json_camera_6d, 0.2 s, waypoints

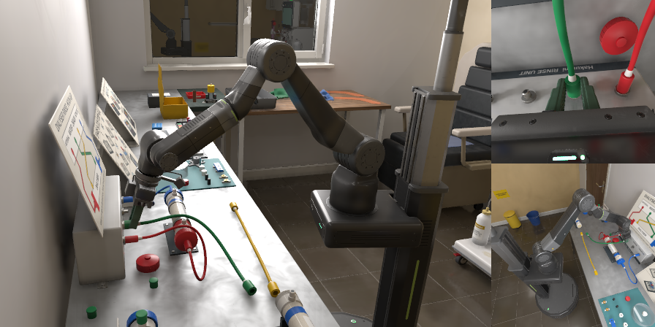R -306 158 1162, -34 90 26, 27 36 -89, 22. Base. Camera 663, 3 -93 -36
{"arm": {"position": [-0.306, 0.158, 1.162], "rotation": [0.900, 0.239, 0.364, 0.267, 0.358, -0.895], "gripper": 0.022}, "base": [0.000, 0.000, 0.000]}

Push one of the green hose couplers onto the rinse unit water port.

{"arm": {"position": [-0.306, 0.161, 1.162], "rotation": [0.901, 0.238, 0.362, 0.265, 0.357, -0.896], "gripper": 0.038}, "base": [0.000, 0.000, 0.000]}
